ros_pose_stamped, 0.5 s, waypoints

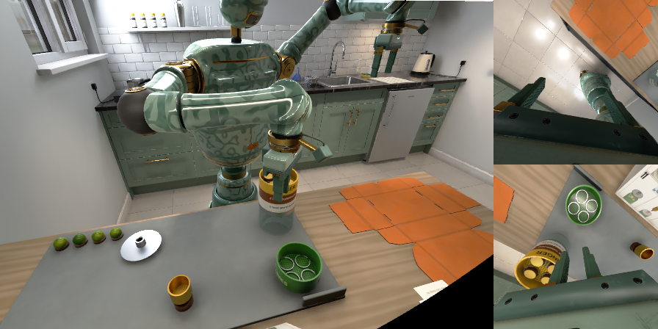R 509 -229 1039, 0 1 -100, 35 -94 -1, 26. L 424 392 1232, 0 0 -100, 0 -100 0, 110. Base. Camera 781 -557 1366, -66 55 -51, 64 77 -2
right_pose: {position: {x: 0.5087, y: -0.2293, z: 1.0387}, orientation: {x: -0.984, y: -0.176, z: 0.001, w: 0.004}}
right_gripper: {position: 0.0263}
left_pose: {position: {x: 0.4239, y: 0.3924, z: 1.2318}, orientation: {x: -1.000, y: 0.000, z: -0.001, w: 0.002}}
left_gripper: {position: 0.1100}
base: {forward: 0.0000, left: 0.0000, turn_left: 0.000}

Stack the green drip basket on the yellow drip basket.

right_pose: {position: {x: 0.5932, y: -0.2812, z: 0.9845}, orientation: {x: -0.984, y: -0.177, z: -0.002, w: 0.002}}
left_pose: {position: {x: 0.4240, y: 0.3925, z: 1.2317}, orientation: {x: -1.000, y: 0.000, z: -0.001, w: 0.001}}
base: {forward: 0.0000, left: 0.0001, turn_left: 0.000}
